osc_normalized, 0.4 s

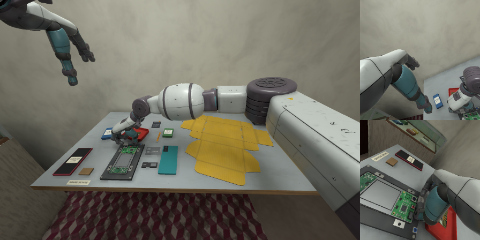R 769 199 811, 2 5 -100, 22 98 5, 9, tips 24 37 133, 26 77 135, 9 54 90. L 731 247 1190, 35 2 -94, -94 0 -35, 119, tips 22 14 152, 30 -130 154, 6 -130 154. Base. Camera 268 -12 1248, 84 -12 -52, -14 -99 0

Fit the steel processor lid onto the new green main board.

[-0.018, -0.013, 0.069, 0.000, 0.000, 0.000, 0.90, -0.001, -0.001, 0.000, -0.001, 0.006, 0.002, 0.000, 0.001, -0.022, 0.000, 0.000, 0.000, 0.000, 0.000, 0.000, -1.00, 0.000, 0.000, 0.000, 0.000, 0.000, 0.000, 0.000, 0.000, 0.000, 0.000, 0.000, 0.000]
